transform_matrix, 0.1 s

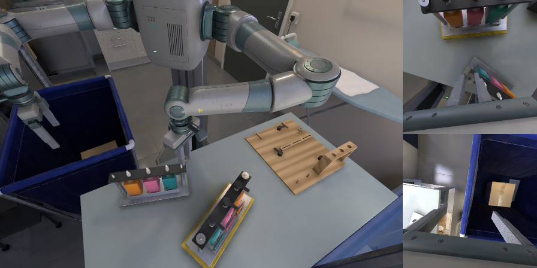R 566 -341 228, 0 0 -100, -70 -71 0, 128. L 515 213 231, -1 0 -100, 95 -30 -1, 25. Base. Camera 865 381 789, -64 -20 -74, -30 95 1
right matrix: 0.710 -0.704 -0.003 0.566 -0.704 -0.710 -0.002 -0.341 -0.001 0.003 -1.000 0.228; gripper: 0.128
left matrix: 0.301 0.954 -0.005 0.515 0.954 -0.301 0.002 0.213 0.000 -0.005 -1.000 0.231; gripper: 0.025
base: 0.000 0.000 0.000

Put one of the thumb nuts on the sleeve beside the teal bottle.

right matrix: 0.710 -0.704 -0.002 0.565 -0.704 -0.710 -0.002 -0.341 0.000 0.003 -1.000 0.229
left matrix: 0.295 0.955 -0.001 0.518 0.955 -0.295 -0.003 0.204 -0.003 0.000 -1.000 0.229; gripper: 0.020
